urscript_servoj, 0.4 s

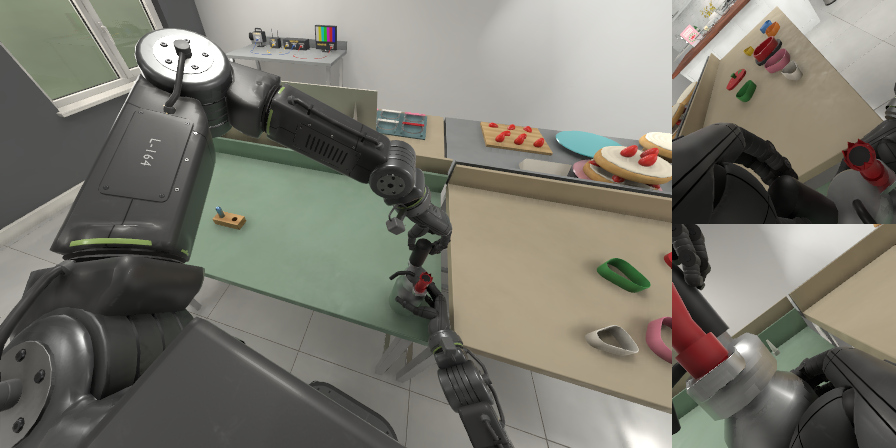R joints -10 27 -34 120 -16 -16 115, 420 -16 881, 34 92 -20, 94 -34 1, 66, tips 13 0 104, 18 78 105, 4 79 106, -10 79 102, -22 76 91. L joints 116 30 -120 114 99 -31 10, 450 -5 1013, 0 1 -100, -36 93 1, 26, tips 12 -19 105, 20 -58 105, 5 -57 105, -8 -34 49, -18 -33 45. Torso joints 727. Base. Head 27 48. Camera 121 35 1395, 59 30 -75, 45 -89 0
servoj([-0.1795, 0.4666, -0.5929, 2.0863, -0.2846, -0.2878, 2.0021]) # right
rq_move(47) # right
set_thumb([0.013, 0.000, 0.104]) # right
set_index([0.018, 0.078, 0.105]) # right
set_middle([0.004, 0.079, 0.106]) # right
set_ring([-0.010, 0.079, 0.102]) # right
set_little([-0.022, 0.076, 0.091]) # right
servoj([2.0292, 0.5244, -2.0959, 1.9851, 1.7194, -0.5402, 0.1823]) # left
rq_move(173) # left
set_thumb([0.012, -0.019, 0.105]) # left
set_index([0.020, -0.058, 0.105]) # left
set_middle([0.005, -0.057, 0.105]) # left
set_ring([-0.008, -0.034, 0.049]) # left
set_little([-0.018, -0.033, 0.045]) # left
set_torso([0.727])
set_base([0.000, 0.000, 0.0000])
set_head([0.4639, 0.8421])

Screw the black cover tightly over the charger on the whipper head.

servoj([-0.1785, 0.4656, -0.5948, 2.0785, -0.2815, -0.2884, 2.0039]) # right
rq_move(93) # right
set_thumb([0.012, 0.049, 0.092]) # right
set_index([0.017, 0.047, 0.102]) # right
set_middle([0.004, 0.064, 0.104]) # right
set_ring([-0.010, 0.071, 0.102]) # right
set_little([-0.022, 0.075, 0.092]) # right
servoj([1.6561, 0.5113, -1.6790, 1.6621, 2.1546, -1.0786, -0.9545]) # left
rq_move(218) # left
set_thumb([0.013, -0.022, 0.104]) # left
set_index([0.020, -0.055, 0.105]) # left
set_middle([0.005, -0.056, 0.105]) # left
set_ring([-0.008, -0.035, 0.049]) # left
set_little([-0.018, -0.034, 0.045]) # left
set_base([0.000, 0.000, -0.0002])
